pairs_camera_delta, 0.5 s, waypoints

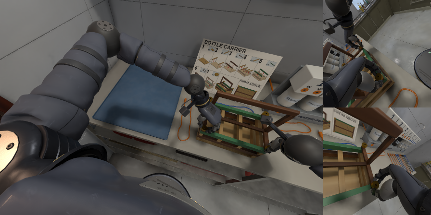R 439 165 502, 0 57 82, 89 -37 26, 18, tips 14 30 124, 24 63 126, 6 63 125, -10 41 57, -22 41 51. L 192 89 555, 0 57 82, -83 -46 31, 18, tips 16 -31 125, 23 -65 125, 6 -63 125, -10 -42 57, -22 -41 51. Base. Head 25 55. Camera 642, 0 -57 -82

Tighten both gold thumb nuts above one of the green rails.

R: position x=-1 y=+0 z=+1 rotation rx=-0.5 ry=+14.7 rz=+20.3 grip=-15 thumb thumb_x=+4 thumb_y=+11 thumb_z=-3 index index_x=-1 index_y=-6 index_z=-2 middle middle_x=+0 middle_y=-5 middle_z=-2 ring ring_x=+0 ring_y=+2 ring_z=-1 little little_x=+0 little_y=+0 little_z=+0 | L: position x=+0 y=+1 z=+0 rotation rx=-0.3 ry=+14.1 rz=+20.0 grip=-15 thumb thumb_x=-2 thumb_y=-12 thumb_z=-3 index index_x=-1 index_y=+5 index_z=-2 middle middle_x=+0 middle_y=+5 middle_z=-2 ring ring_x=+0 ring_y=-1 ring_z=-1 little little_x=+0 little_y=+0 little_z=+0 | base forward=+0 left=+0 turn_left=+0.0 | head pan=+0.1 tilt=-0.1
